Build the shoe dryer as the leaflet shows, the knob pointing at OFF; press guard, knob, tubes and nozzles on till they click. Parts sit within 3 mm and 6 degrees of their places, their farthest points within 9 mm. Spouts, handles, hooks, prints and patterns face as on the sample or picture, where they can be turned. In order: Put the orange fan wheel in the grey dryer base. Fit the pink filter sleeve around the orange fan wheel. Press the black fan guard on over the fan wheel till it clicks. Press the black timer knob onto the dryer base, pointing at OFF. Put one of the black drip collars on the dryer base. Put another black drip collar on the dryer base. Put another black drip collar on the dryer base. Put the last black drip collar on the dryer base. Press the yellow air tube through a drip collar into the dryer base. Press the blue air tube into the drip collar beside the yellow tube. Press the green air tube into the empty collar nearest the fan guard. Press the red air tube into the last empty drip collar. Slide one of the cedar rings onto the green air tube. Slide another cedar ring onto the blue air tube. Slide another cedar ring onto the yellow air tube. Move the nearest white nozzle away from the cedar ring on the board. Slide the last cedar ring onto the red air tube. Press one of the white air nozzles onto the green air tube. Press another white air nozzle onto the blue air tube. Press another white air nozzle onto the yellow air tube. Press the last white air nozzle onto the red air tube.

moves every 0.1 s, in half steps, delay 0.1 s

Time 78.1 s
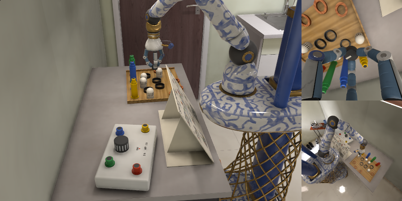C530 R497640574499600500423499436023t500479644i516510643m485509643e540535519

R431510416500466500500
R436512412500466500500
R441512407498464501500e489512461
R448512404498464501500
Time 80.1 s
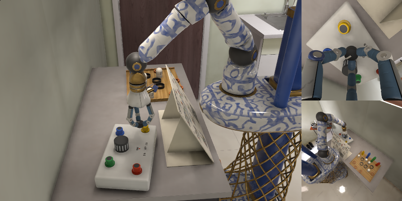C530 R486654466500600499528499404023t500479644i517510643m485509643e548541480

R524526421
R516526448498498501500i471481478m528484480
R508524473
R503514490
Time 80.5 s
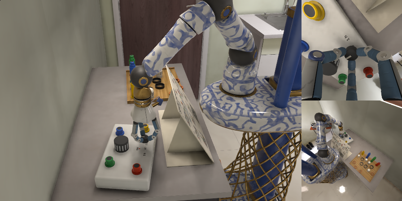C530 R490660451500600499531499405023t500479644i517510643m485509643e550545472

hold
hold
hold
hold
R499510498502502499500
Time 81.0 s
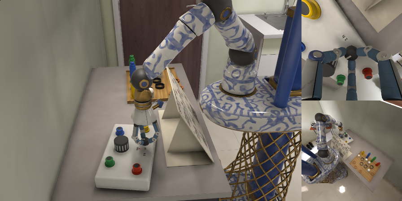C530 R490661451500600499531499405023t500479644i517510643m485509643e550546471

R498522496506502500500
R498524496
R500522500502502499500
R501520502
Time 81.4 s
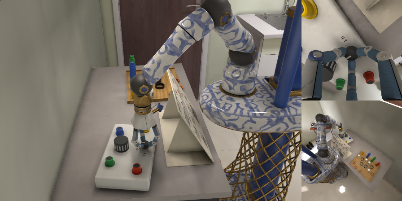C530 R490665450501600502530501405023t500479644i517510643m485509643e549549469

R500522500500500500500
R500522500
R500522500
R500530500
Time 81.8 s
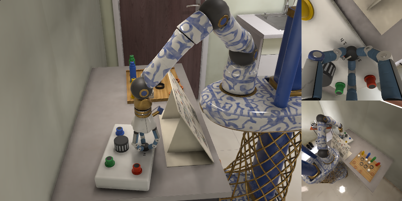C530 R490668450501600502529501404023t500479644i517509643m485509643e547551468

R500534500i470483479m528483479
hold
R500520500
hold
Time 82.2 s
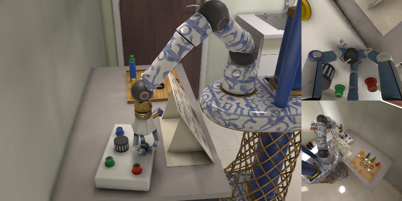C530 R490670450500600502529502404020t500480643i513513642m490513642e546552467

hold
R500522500
hold
R500524500
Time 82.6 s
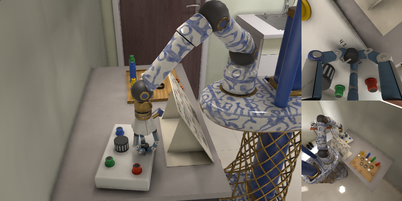C530 R490670450500600503529502404020t500480643i512514642m490512642e546552467

R500526500
R500528500
R500530500
hold
R500532500
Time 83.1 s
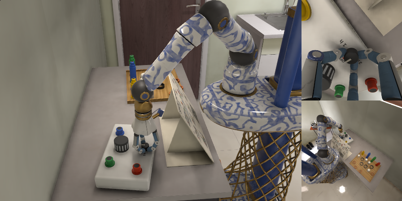C530 R490670450500600503529503404020t500480643i512514642m490512642e546553467

R500534500
R500536500
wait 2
R500524500
R500510500
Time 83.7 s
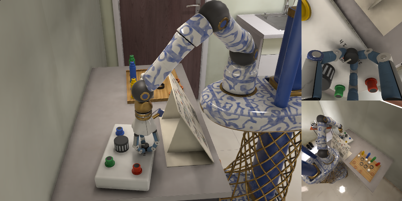C530 R490670450500600503529503404020t500480642i512514641m490512642e546553467

R500498500e502498499
R501488502e504494500
R501488502e502492504
Ri477481481m524483480
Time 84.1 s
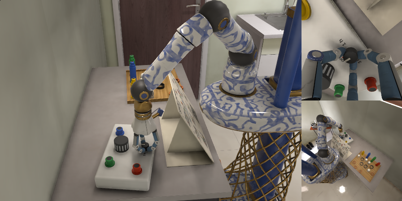C530 R490669450501600502529502404020t500478644i511513642m489510642e547552467

hold
hold
R500506500
R500512500
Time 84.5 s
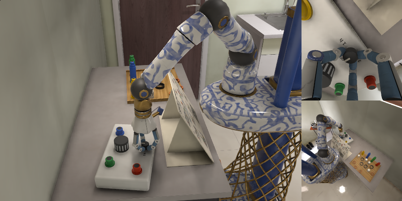C530 R490668450501600502529501404020t500478644i511513642m489510642e547551467

hold
hold
Rt500521489i482485487m519487486
Rt500507497i494494496m507495496
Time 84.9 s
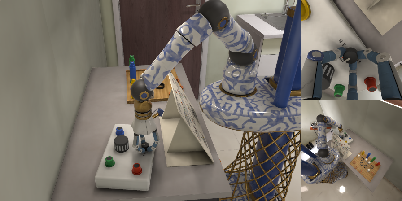C530 R490670450501600502529502404020t500478644i511513642m489510642e547552467

Rt500499500i500500501m500500501
Rt500499500i501500500m499500500
Rt500498500i501500500m499500500
Rt500498500i501500499m499501499
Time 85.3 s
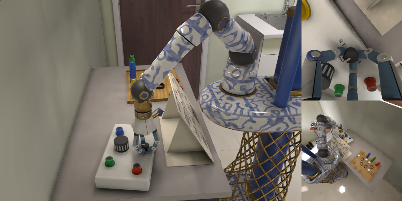C530 R490670450501600502529502404024t500476644i513514643m487511643e547552467

Rt500497500i502501499m498501499
Rt500497500
Rt500497501
Rt500497501
